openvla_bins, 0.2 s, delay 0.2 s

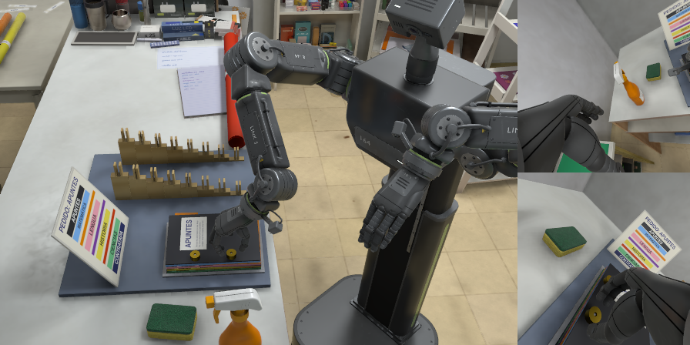R -62 169 1195, -1 75 66, -100 5 -7, 31, tips 11 15 104, 20 59 105, 5 59 105, -8 34 55, -18 33 50. L 217 92 939, -1 75 66, 75 -43 50, 81, tips 13 10 103, 18 -89 104, 3 -90 105, -11 -90 102, -24 -88 86. Base. Camera 990, 1 -75 -66

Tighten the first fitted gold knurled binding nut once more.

128 127 128 128 126 127 86 128 128 128 128 128 128 128 128 128 128 128 128 128 128 128 128 128 128 128 128 128 255 128 128 128 128 128 128 128 128 128 128 128 128 128 128 128 128 128 128
